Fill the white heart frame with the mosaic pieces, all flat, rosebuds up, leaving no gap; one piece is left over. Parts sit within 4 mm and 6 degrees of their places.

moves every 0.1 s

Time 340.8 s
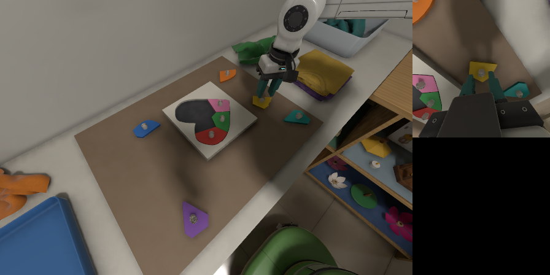C560 R552601351500600500598500518031e622523312 E460560

R500518500
R500516500500500500468
R500511499
R500506499
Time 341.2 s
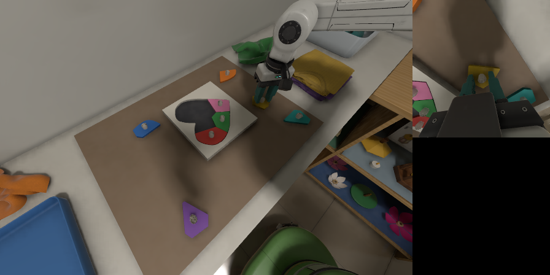C560 R552607351500600500598500518031e622527313 E460560

hold
hold
hold
hold
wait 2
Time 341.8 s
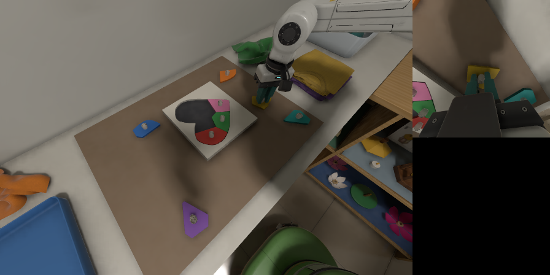C560 R552607351500600500598500518016e622527313 E460560

R499487500
R496474498500504500500
R489470494500516500500
R481475490500529500500
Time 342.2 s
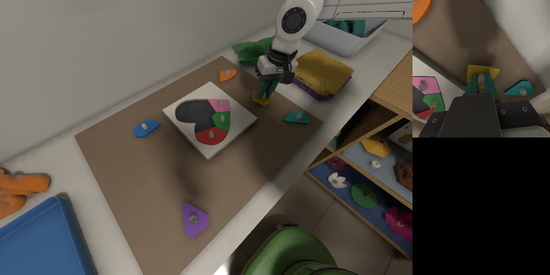C560 R550599350500600500600500508016e621522313 E460560

R475483488500535500500
R474490487500536500500
R475496487500537500500e485500513
R476498488500537501500e485500512
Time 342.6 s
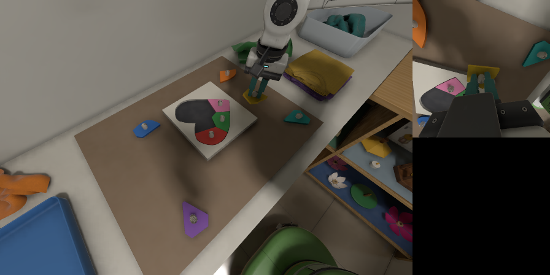C560 R539594345501600500591500458016e615519318 E460560

R477500488500537501500e484500512
R478500488500537500500
R479499489500537500500
R479500489500537501500
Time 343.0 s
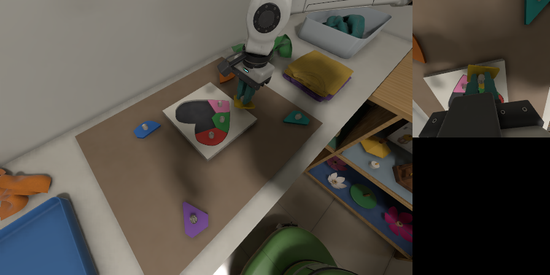C560 R530590337500600500557500418016e609514320 E460560

R479500489500537501500
R479500489500537500500
R478499489500536500500
R478499489500537500500
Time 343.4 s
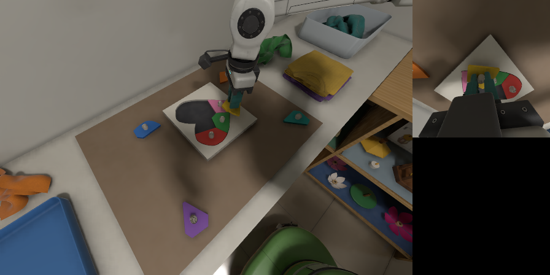C560 R521590333500600500509500400016e602513324 E460560

R478499488500537500500
R477500488500537500500
R475500487500537500500
R474501486500537500500
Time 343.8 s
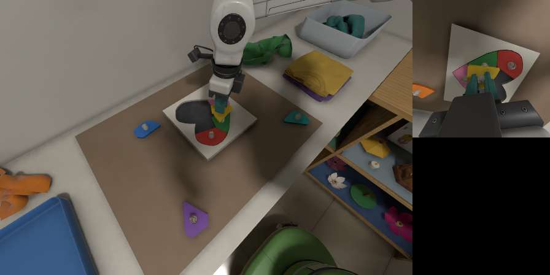C560 R512590328500600500457500410016e592512329 E460560

R472504485500536500500
R471508485500534501500
R477513489500522501500
R487516493
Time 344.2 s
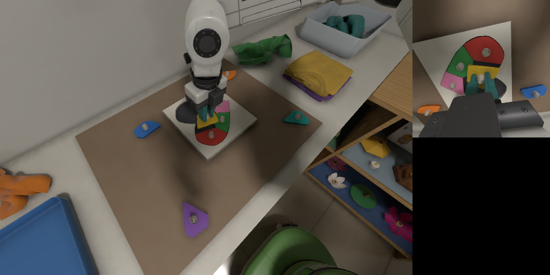C560 R501593322500600500422500437016e580514333 E460560

R495512497
R499505499500500500500
R500500500
hold
hold
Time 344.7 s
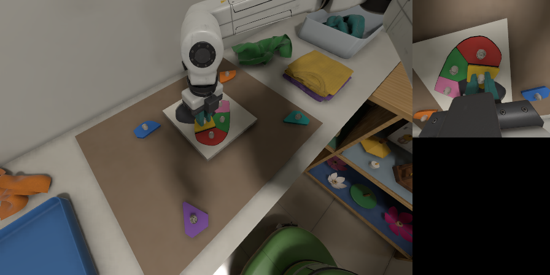C560 R500597321500600500422500438016e578516334 E460560

R501501500
R501503500500501500500
R501505500
R500506500
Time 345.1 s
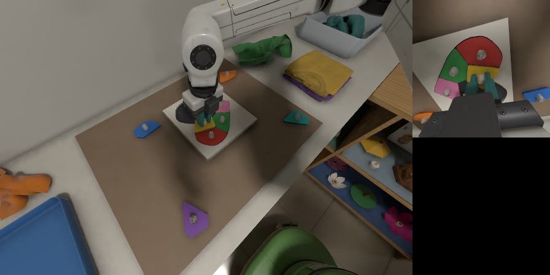C560 R500598321500600500421500439016e578517334 E460560

R500506500
R500505500
hold
hold
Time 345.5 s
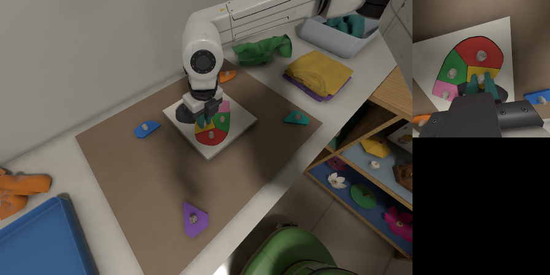C560 R500600321500600500421500439016e578518334 E460560

hold
R500500500500500500515
hold
hold
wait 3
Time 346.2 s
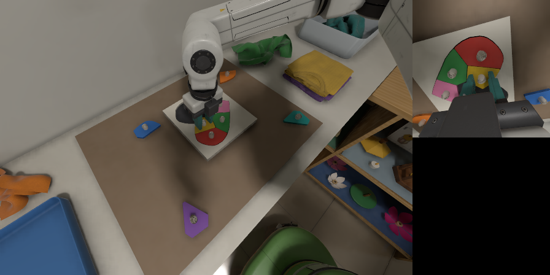C560 R500600322500600500421500439031e578518334 E460560

hold
hold
R499493500
R497481499
R485474499501498500500
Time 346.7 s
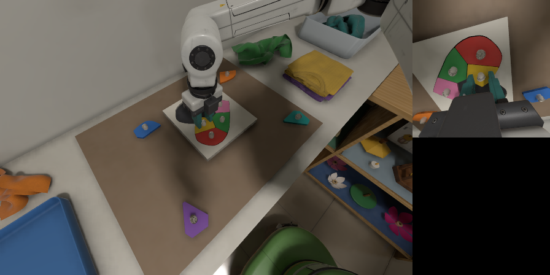C560 R499597321500600500421500439031e578516334 E460560

R466477499501496500500
R451486498500494500500
R446493497500492500500
R445498497500491500500
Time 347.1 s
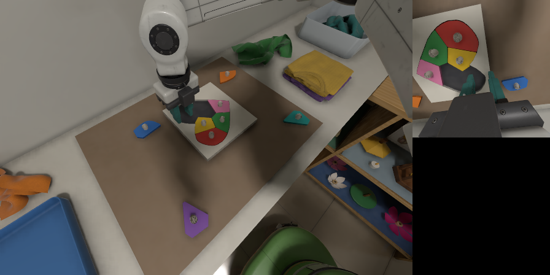C560 R482590321500600500426500432031e561514336 E460560

R445500498500491500500
R446501498500492500500
R449503497500494500500
R459507498500496500500
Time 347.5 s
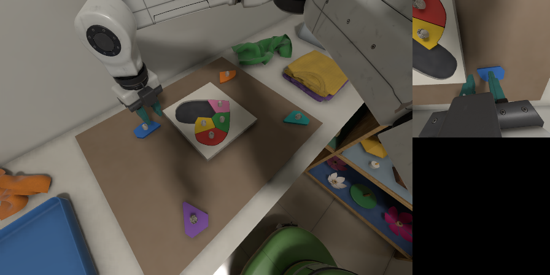C560 R460590320501600500434500424031e539517334 E460560

R474513499
R487513500501499501500
hold
hold
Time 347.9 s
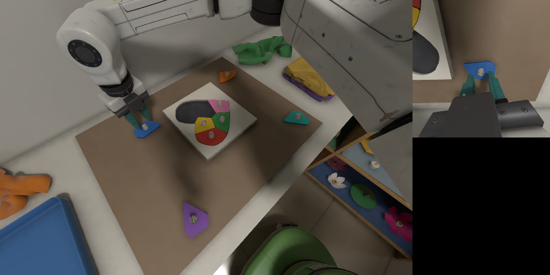C560 R452595319500600500436500423031e532520333 E460560

hold
hold
R500507500
R500515500
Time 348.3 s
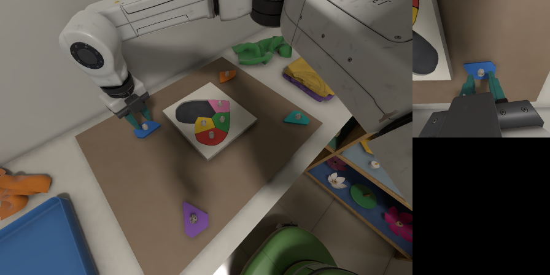C560 R452597319500600500436500423031e532520333 E460560

R500519500
R500516500500500500468
R500511499
R500506499
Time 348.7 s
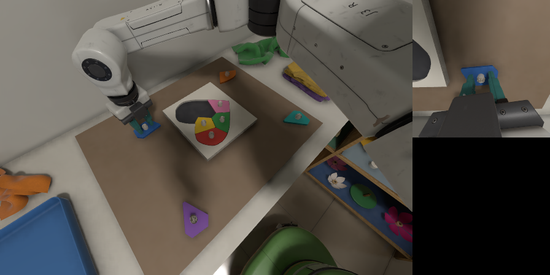C560 R452603319500600500436500423031e531524333 E460560

hold
hold
hold
hold
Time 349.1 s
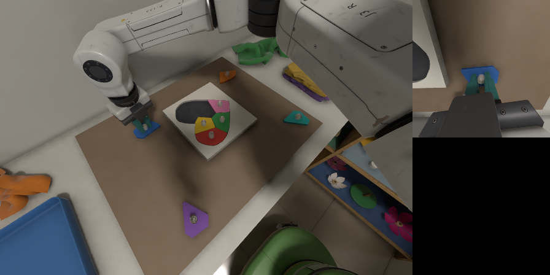C560 R452603319500600500436500423016e531524333 E460560

hold
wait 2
R501488500
R503476501500497500500
R508472503500485500500
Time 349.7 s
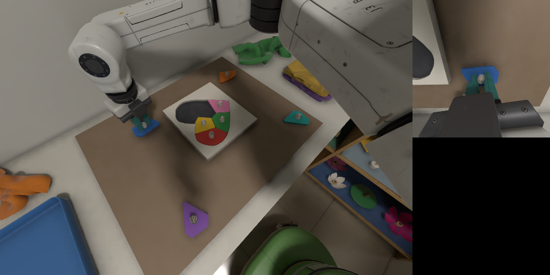C560 R453598319500600500437500422016e532522333 E460560

R513477504500472500500e514490503
R516484505500465500500e518496504
R517489505500464499500
R518494505500464499500
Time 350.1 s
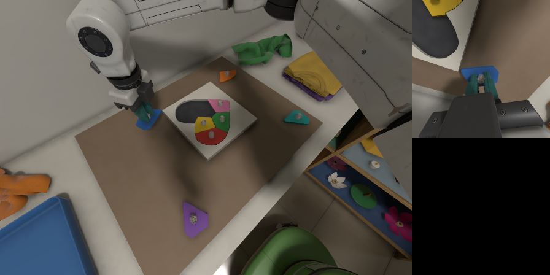C560 R459591321500600501477501403016e539518334 E460560

R518496505500464500500
R518498505499464500500
R517499505499463499500
R516500505500463499500
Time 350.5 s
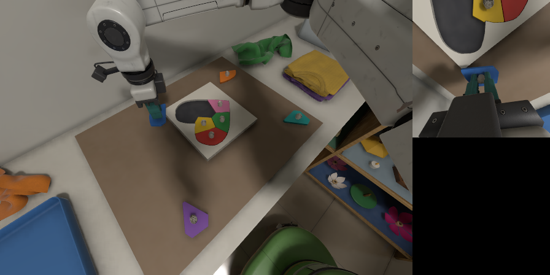C560 R466590324500600500529500404016e546518336 E460560

R517499505500464500500
R517499505500464500500
R518500506500464500500
R518501505500464499500
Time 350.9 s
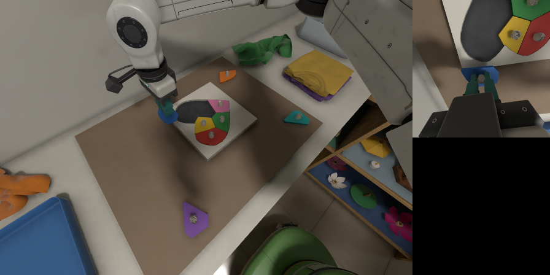C560 R473590326500600500573500431016e554518336 E460560

R520502506500464499500
R522504506499463500500
R522507507499466500500
R517512506500478500500
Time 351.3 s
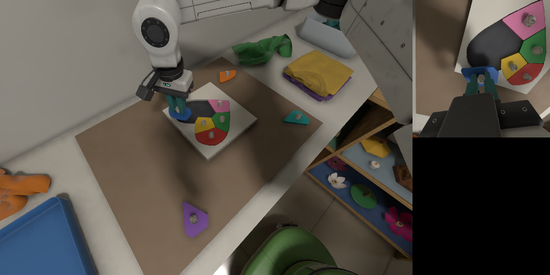C560 R482592328500600500597500476016e563519336 E460560

R511516504
R506512501
hold
hold
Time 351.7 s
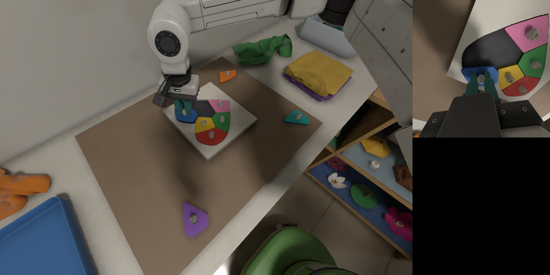C560 R485596329500600500599500483016e565522336 E460560

hold
R500501500
R501503500
R501505500
R500506500
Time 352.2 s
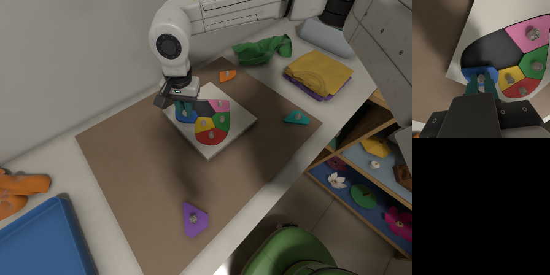C560 R485598329500600500599500483016e565522336 E460560

R500506500
R500505500
R500503500
hold
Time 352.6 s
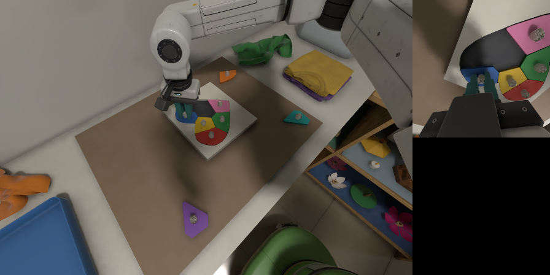C560 R485600329500600500599500483016e565524336 E460560

hold
R500500500500500500516
hold
hold
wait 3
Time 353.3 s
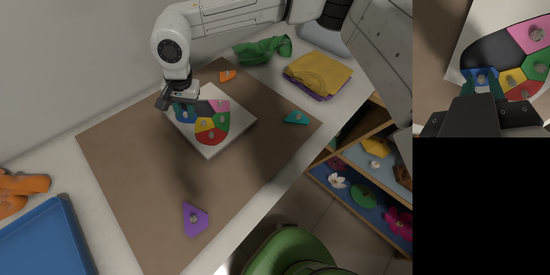C560 R485600330500600500599500483032e565524336 E460560

R500497499
R500486496
R501475491
R504475474500501500500
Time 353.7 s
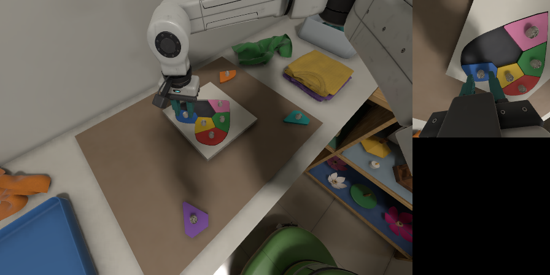C560 R485595328500600500599500483032e566521336 E460560

R506482456500502500500
R507491445500502500500
R507497443500502500500
R507499442e484500501
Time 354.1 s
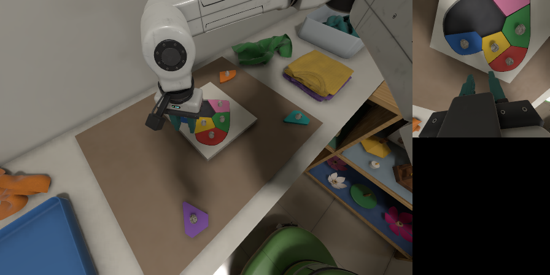C560 R487590308500600501598500480032e564516336 E460560

R507500442499502500500e479503501
R507503443499502500500e474504501
R508506443500502499500e465505500
R508509443500502499500
